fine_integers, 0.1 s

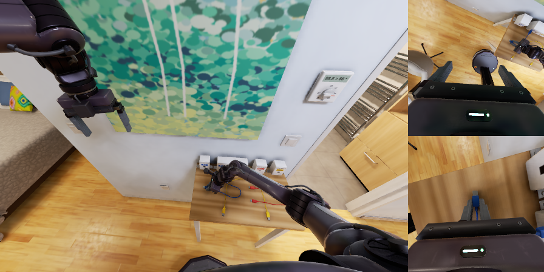R 513 -108 16, 17 39 -91, 91 -40 0, 15. L 507 227 541, 0 0 -100, 0 -100 0, 110. Base. Camera 138 -14 821, 71 -12 -69, -17 -99 0
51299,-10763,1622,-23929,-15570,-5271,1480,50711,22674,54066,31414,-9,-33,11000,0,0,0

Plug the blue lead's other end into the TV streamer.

51220,-10717,2628,-23929,-15570,-5268,0,50732,22680,54064,31416,-7,-39,11000,-1,3,1
